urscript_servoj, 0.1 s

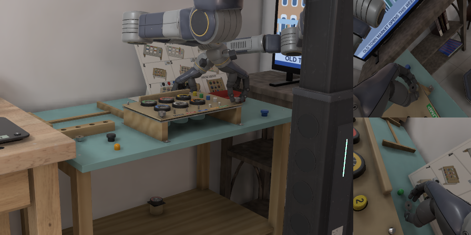R joints 29 68 -86 52 84 -45 -23, 658 -144 27, 0 0 -100, 77 64 0, 33, tips 15 23 124, 24 71 125, 6 72 125, -10 40 65, -21 39 59. L joints 3 82 -100 82 98 -45 -26, 378 -158 92, 1 1 -100, 15 99 1, 18, tips 15 -30 125, 24 -62 125, 6 -63 125, -10 -43 56, -22 -41 51. Torso joints 574. Base. Camera -844 1020 500, 77 -58 -27, -60 -80 1
servoj([0.5115, 1.1893, -1.4928, 0.9038, 1.4692, -0.7821, -0.4099]) # right
rq_move(167) # right
set_thumb([0.015, 0.023, 0.124]) # right
set_index([0.024, 0.071, 0.125]) # right
set_middle([0.006, 0.072, 0.125]) # right
set_ring([-0.010, 0.040, 0.065]) # right
set_little([-0.021, 0.039, 0.059]) # right
servoj([0.0522, 1.4309, -1.7446, 1.4360, 1.7042, -0.7833, -0.4453]) # left
rq_move(207) # left
set_thumb([0.015, -0.030, 0.125]) # left
set_index([0.024, -0.062, 0.125]) # left
set_middle([0.006, -0.063, 0.125]) # left
set_ring([-0.010, -0.043, 0.056]) # left
set_little([-0.022, -0.041, 0.051]) # left
set_torso([0.574])
set_base([0.000, 0.000, 0.0000])

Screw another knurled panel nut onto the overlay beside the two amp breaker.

servoj([0.5082, 1.1894, -1.5204, 0.8898, 1.4961, -0.7585, -0.4233]) # right
rq_move(180) # right
set_thumb([0.015, 0.028, 0.124]) # right
set_index([0.024, 0.068, 0.125]) # right
set_middle([0.006, 0.070, 0.125]) # right
set_ring([-0.010, 0.040, 0.064]) # right
servoj([0.0518, 1.4313, -1.7430, 1.4343, 1.7057, -0.7851, -0.4473]) # left
rq_move(248) # left
set_thumb([0.013, -0.042, 0.122]) # left
set_index([0.023, -0.058, 0.124]) # left
set_middle([0.006, -0.056, 0.122]) # left
set_little([-0.021, -0.041, 0.052]) # left
set_torso([0.573])
set_base([0.000, 0.000, -0.0001])
